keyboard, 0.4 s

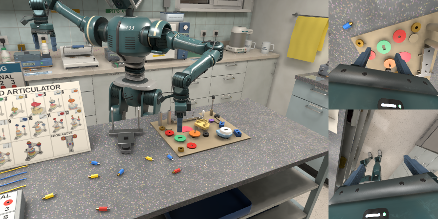R -612 259 1262, 0 100 0, -92 0 40, 110. L 84 512 927, 2 100 0, 5 0 100, 67. Base. Camera 600, 1 43 90, 100 -3 0

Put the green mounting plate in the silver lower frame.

L> d6 f34 w2 q1
